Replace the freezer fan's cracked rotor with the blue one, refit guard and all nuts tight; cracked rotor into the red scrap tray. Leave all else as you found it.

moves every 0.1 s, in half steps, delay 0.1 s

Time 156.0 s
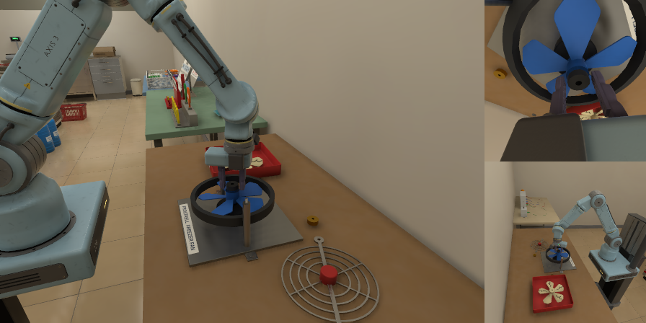C523 R499583400500600500400500498037e444472394

R494500517500380500500
R488500514500382500500e506498462
R485500511500382500500
R486500508500384500500
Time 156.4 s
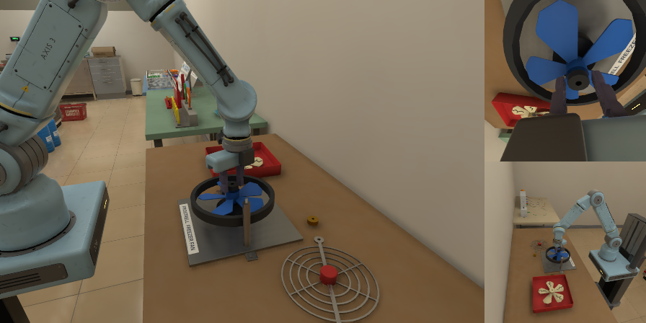C523 R498583403500600500431500427037e445472389

R483500505500384500500
R480500502500382500500
R480500496501380499500
R483500494501382499500
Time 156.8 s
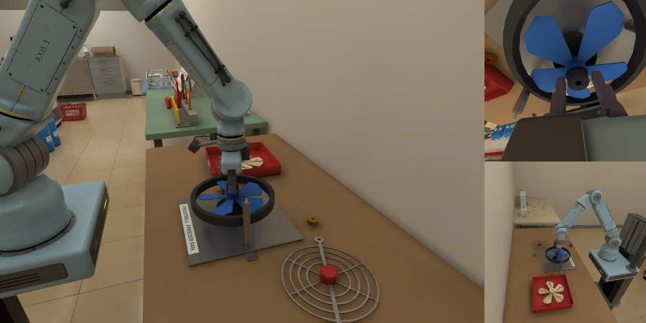C523 R494583404500600500525500403037e445471379

R486500488500384500500
R488500487500382500500e503506451
R491500484500384500500e505508449
R494500481500386500500e503510451
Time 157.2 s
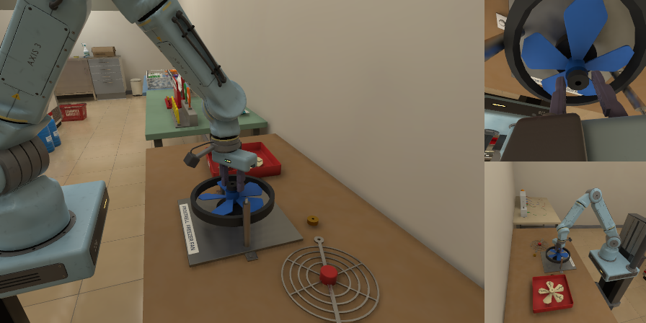C523 R491583402500600500591500458037e445472369

R499500482500390500500
R503500483500394500500
R505500485501396499500
R508502485500396500500e510520452
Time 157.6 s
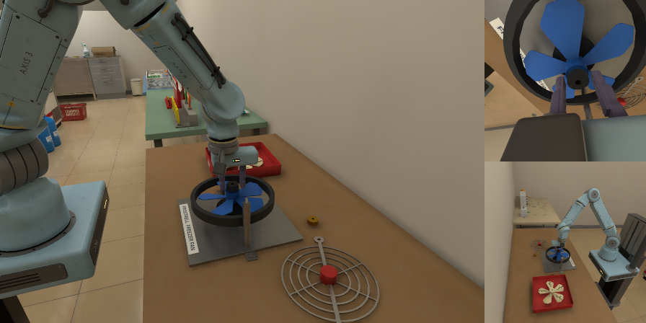C523 R491583399500600500596500529037e446474362

R510500488500398500500e514526451
R514500495500408500500e514526462
R511500500500430500481
R507500504500464500500
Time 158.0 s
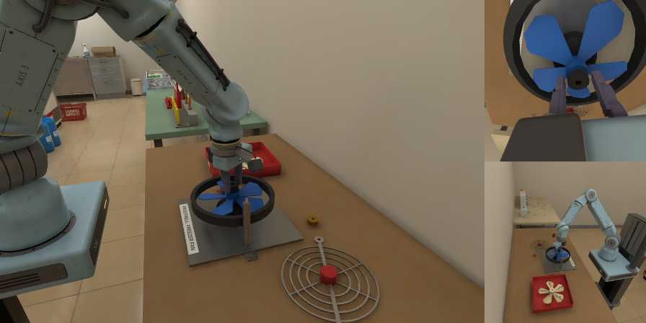C523 R493583396500600500544500590037e449480352

hold
R500500503500506500500
R499500501500522500500
R494500503500542500500
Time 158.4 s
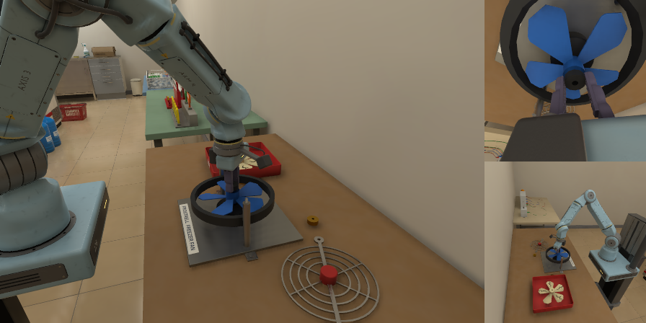C523 R494583397500600500537500593027e450480352

R493500504500566500500
R493500507500586500500
R493500510500598500500
R494502511500602500500
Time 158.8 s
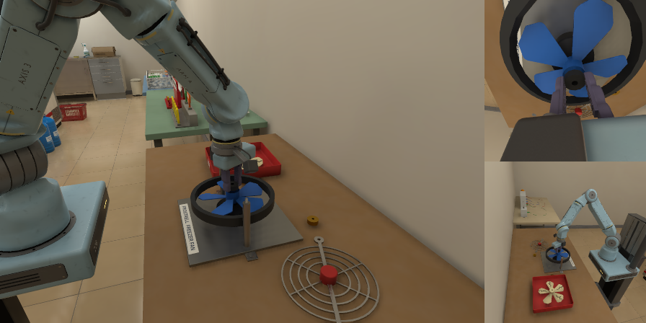C523 R493583398500600500575500566027e448478357

R497502511500606500500e495486532
R498502513500608500500
R501502513500612500500
R504502513500612500500
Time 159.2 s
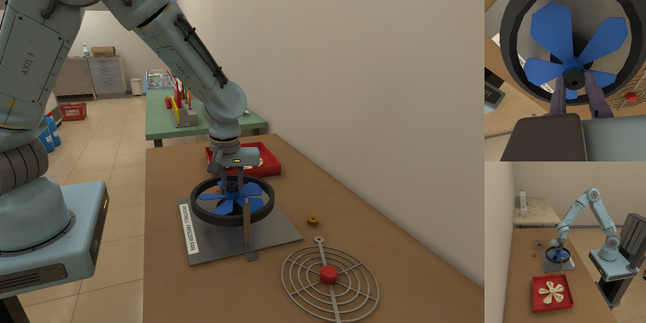C523 R492583400500600500598500482027e446473367

R508502512500612500500
R510502510500612500500
R511502509500610500500
R513502505500612500500
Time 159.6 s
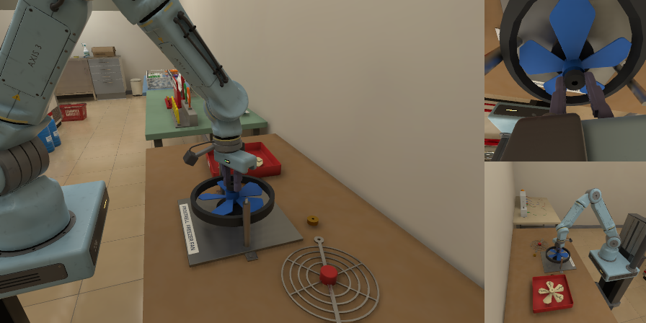C523 R493583403500600500552500414027e445472377

R513502502500610500500
R513502499500610500500e500500527
R513502496500612500500
R512502495500614500500
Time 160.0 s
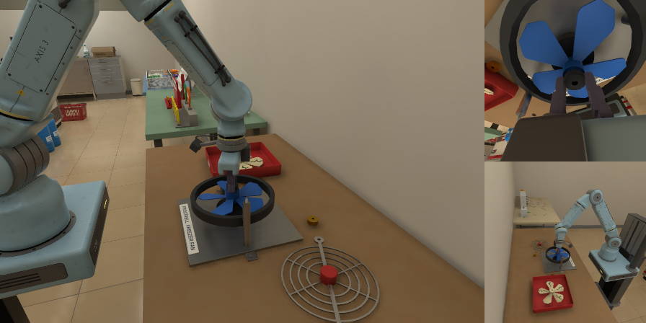C523 R496583403500600500481500402027e445472382

R512502492500610500500
R509502489500612500500
R506502489500606500500
R505502490500594500500
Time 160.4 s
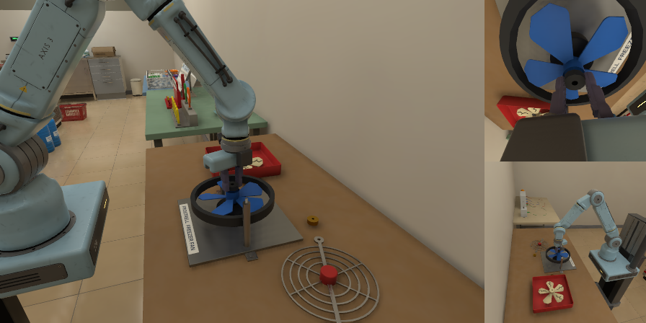C523 R498583402500600500413500450027e444472389

R502502490500576500500
R502502493500560500500
R500502494500544500500
R500502497500530500500
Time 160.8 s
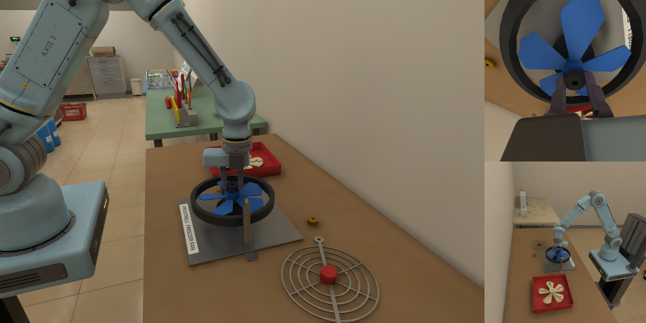C523 R498583400500600500400500507027e444472395

R500502497500518500500
hold
hold
R500502500500504500510
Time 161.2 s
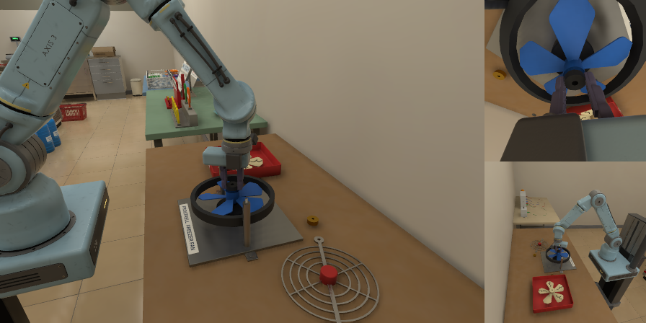C523 R498583399500600500402500521027e443472396

hold
hold
hold
R500496500500500500505
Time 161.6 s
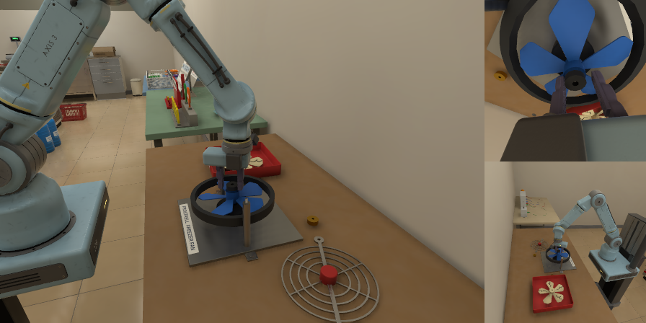C523 R498584399500600500402500522037e443472396

R503478500
R512460492500494500500
R531446471500470500500
R553444451500446500500e505496446
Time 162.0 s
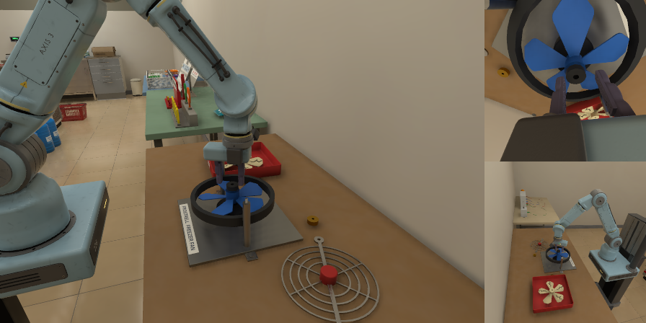C523 R499579399500600500402500520042e442470395

R570460432500432500500
R581482419500426500500
R586496417500422500500
R585500415501420499500
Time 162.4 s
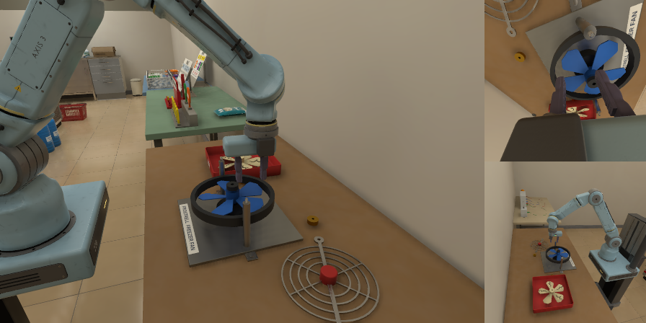C523 R513570385500600500404500474042e446473383

R584504417501420499500
R581512419499424499500
R575536428499424499500
R566564436499422499500
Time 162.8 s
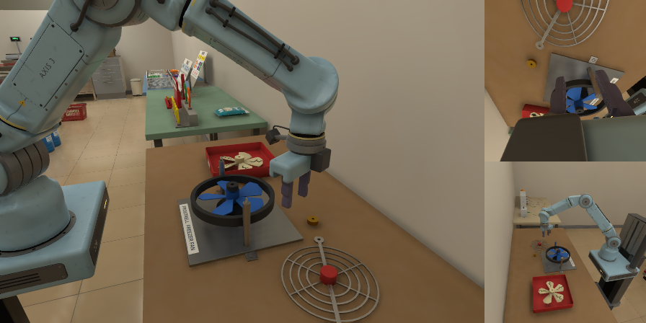C523 R534572364500600500440500420042e461488366

R544588456501426499500
R522594480501438499500
R510582493499460499500
R504558502499484499500
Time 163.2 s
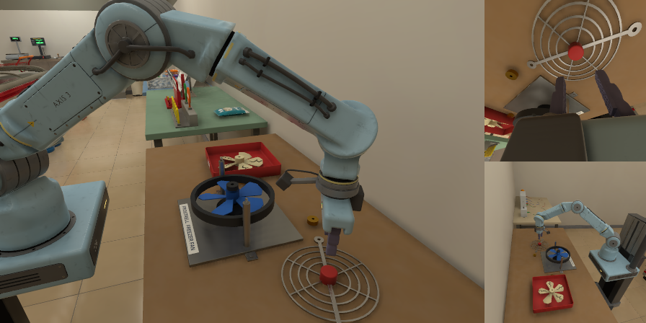C523 R542590356499600500486500401042e470503359

R498526504
R499508501
R500502500500500500500
hold
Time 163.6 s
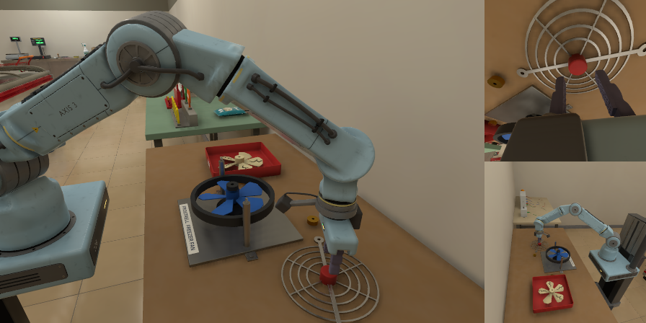C523 R542595356500600500490500401042e471505359

hold
R499502501
R500514500
R500526497500498500500
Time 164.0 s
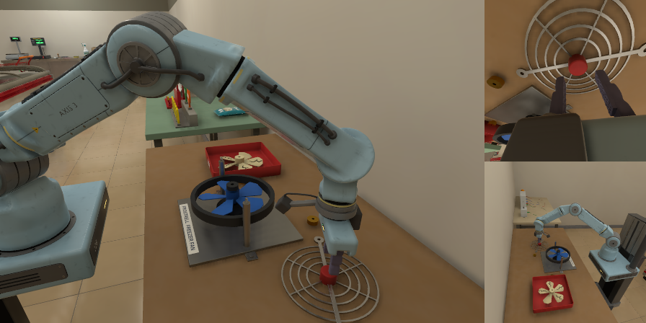C523 R542596356500600500490500400042e471505359

R500534497
R499536499
R500528497
R500516497500500500481
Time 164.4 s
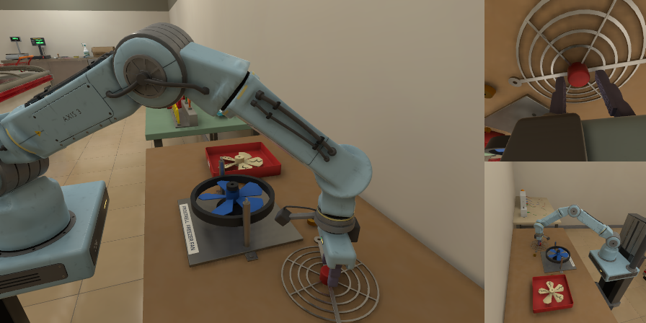C523 R542603356500600500491500400042e473508358

R500506494
R500502494
hold
R500500497
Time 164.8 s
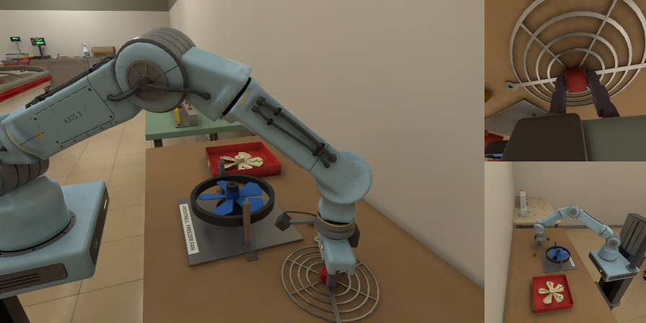C523 R542605355500600500491500400031e473510357

hold
hold
R500500500500500500490
hold
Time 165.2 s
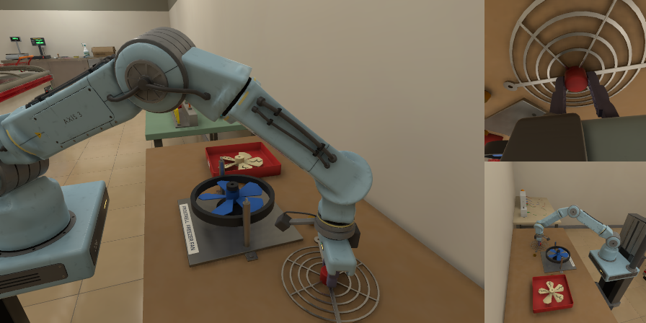C523 R542605354500600500491500400030e473510357

hold
hold
R500480500
R500456500
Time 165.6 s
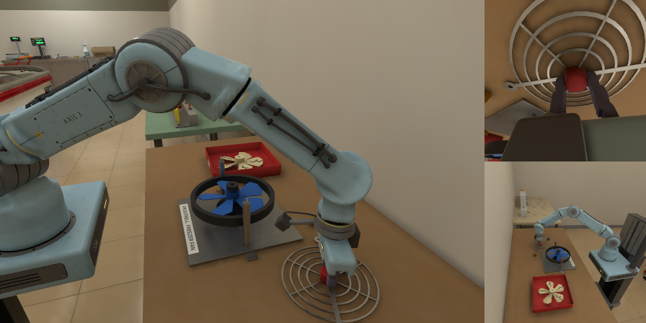C523 R542604354500600500491500400030e473510357

R500422500500494500500e477460496
R499400501500488500500
R493384507500486500500
R481390521500486500500
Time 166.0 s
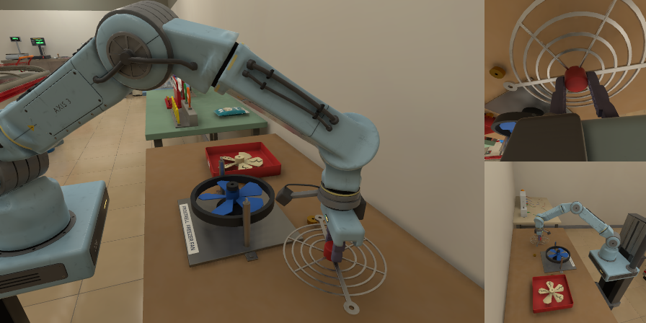C523 R542586355500600500496500400030e469502357

R462406541500486500500
R440428559500484500500
R427458574499484501500
R421482582499484501500
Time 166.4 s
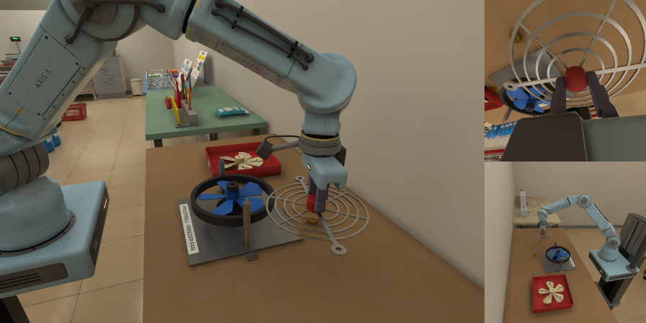C523 R530567367500600500509500400030e455482363

R418496585500484500500
R416498583500486500500e451454527
R416500583501486501500
R416500583501484501500
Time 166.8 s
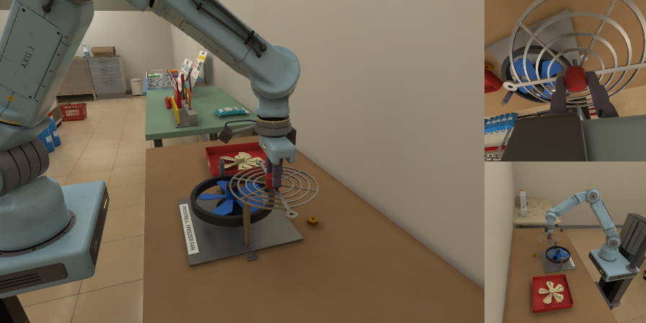C523 R512567385500600500520500402030e445472370

R419502581500486500500
R424504577500488500500
R443510559499492501500
R465514536
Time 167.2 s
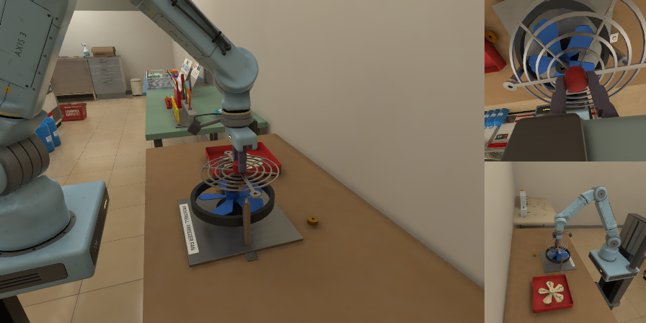C523 R496568401500600500529500404030e437466377

R485510516
R496504504
hold
hold
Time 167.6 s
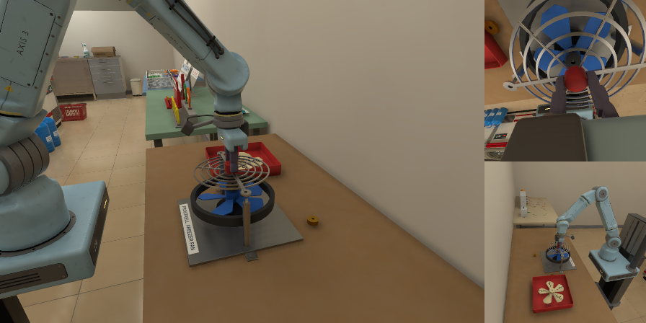C523 R494570403500600500529500404030e437466378

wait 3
R500502500
R499506501
R499508501
R500506500
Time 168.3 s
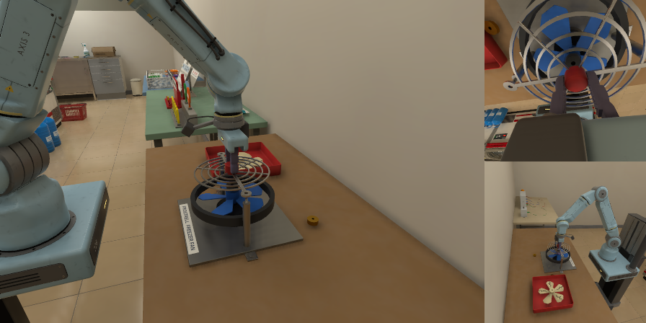C523 R494571404500600500529500404030e437466378

R500508500
R500510500
R500510500
R499510499
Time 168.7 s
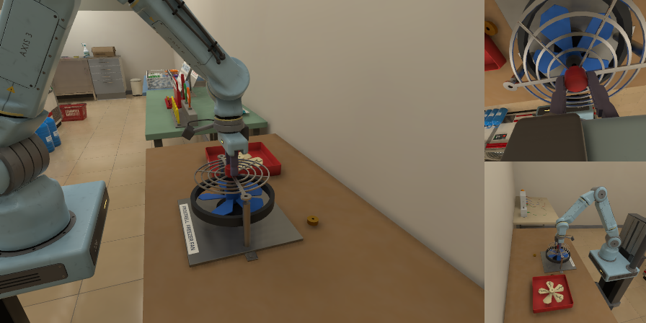C523 R494573404500600500529500404030e439467379

R499508499
R500508500
R500506500
hold
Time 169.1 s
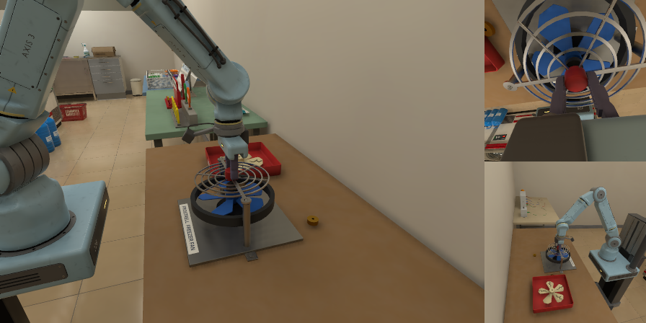C523 R494575404500600500529500404030e440468379

hold
hold
R500502500
hold
hold
R500500500
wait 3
R500500500500500500512
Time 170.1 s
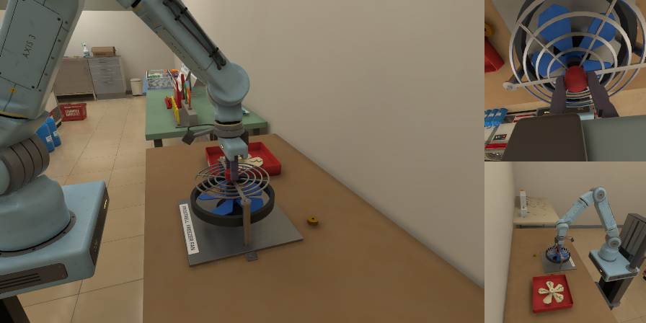C523 R494575404500600500529500404030e440468379

hold
hold
hold
R501494501500500500493
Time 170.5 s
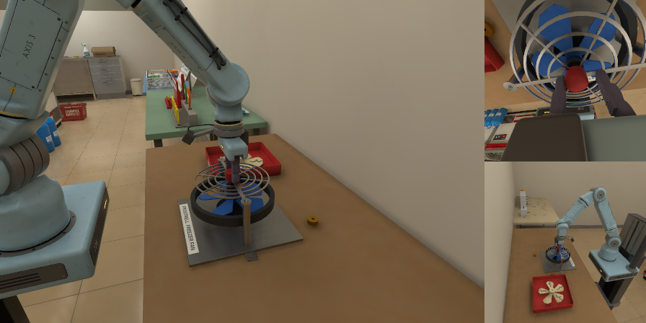C523 R494575404500600500529500404042e440468379

R501476504
R517460501500492500500
R555456492500476500500
R593464485500464500500
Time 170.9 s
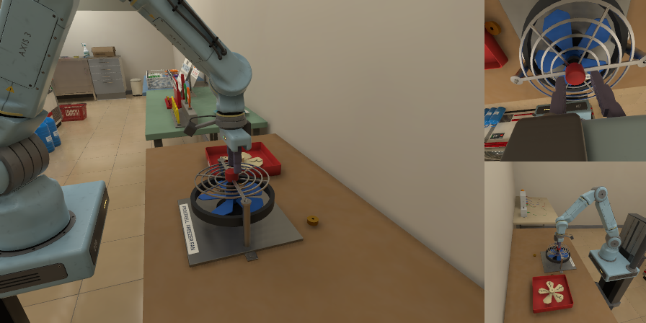C523 R497569404500600500534500406035e438467378

R612478480500458500500
R617496479500454500500
R615518480501454499500
R608542481501454499500
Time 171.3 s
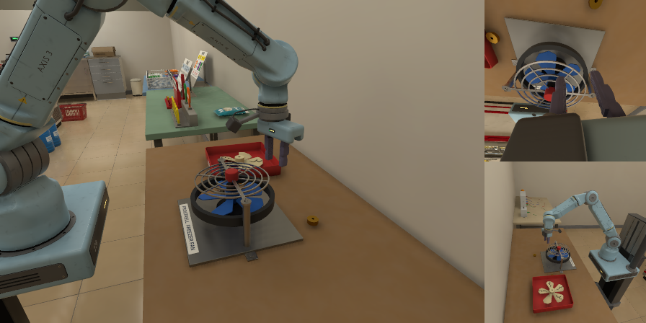C523 R524566399500600500566500425035e455480374

R590570482500454500500
R568594488499454499500
R541608494500456497500
R521604496500464497500
